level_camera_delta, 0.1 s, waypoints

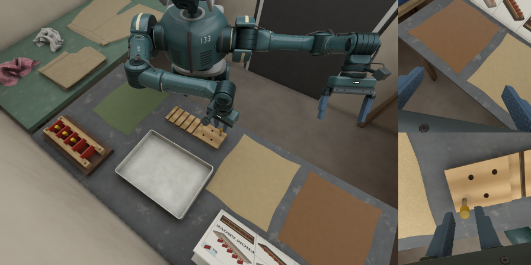R 62 680 408, 0 100 0, -82 0 57, 28. L 427 527 346, -8 74 -67, -99 0 12, 110. Base. Camera 1576, -3 87 49, 100 4 0

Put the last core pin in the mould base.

R500503500501500499500 L500500499 B500500500
